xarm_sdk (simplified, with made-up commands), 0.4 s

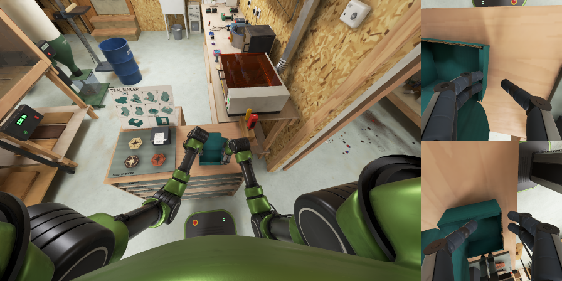R 467 -115 953, -10 32 -94, -98 12 14, 52, tips 0 -34 144, 12 36 147, -12 36 147. L 512 53 948, 6 -14 -99, 7 99 -14, 31, tips 0 24 145, 12 -23 147, -12 -23 147. Base. Camera 99 -6 1761, 52 -5 -85, -9 -100 0
right.set_servo_cartesian([467.5, -114.9, 952.7, 171.3, 17.4, -99.3])
right.set_gripper_position(353)
right.move_thumb(0.0, -33.7, 144.1)
right.move_index(11.5, 35.7, 146.6)
right.move_middle(-11.5, 35.8, 146.5)
left.set_servo_cartesian([512.4, 53.5, 948.3, -172.1, 4.2, 176.6])
left.set_gripper_position(206)
left.move_thumb(0.0, 24.4, 145.3)
left.move_index(11.5, -23.2, 146.9)
left.move_middle(-11.5, -23.3, 146.8)
base.move(0.0, 0.0, 0.0)

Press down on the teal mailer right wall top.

right.set_servo_cartesian([463.5, -115.0, 965.7, 169.1, 17.0, -100.0])
right.set_gripper_position(401)
right.move_thumb(0.0, -40.0, 146.3)
right.move_index(11.5, 35.9, 146.5)
right.move_middle(-11.5, 35.5, 146.4)
left.set_servo_cartesian([513.2, 52.9, 948.0, -172.1, 4.2, 176.6])
left.set_gripper_position(209)
left.move_thumb(0.0, 24.3, 145.3)
left.move_index(11.5, -23.6, 146.8)
